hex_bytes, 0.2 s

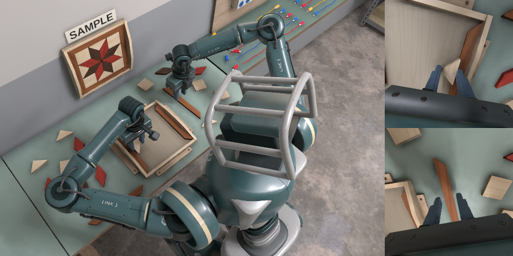R 16 1014 805, 0 100 0, 68 0 73, 33. L -131 1011 576, 0 100 0, -73 0 -68, 33. Base. Camera 1051, 5 84 54, 100 -6 0

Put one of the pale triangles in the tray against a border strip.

7F97F6877800800800B317FF7F584380580D803C5C800800800
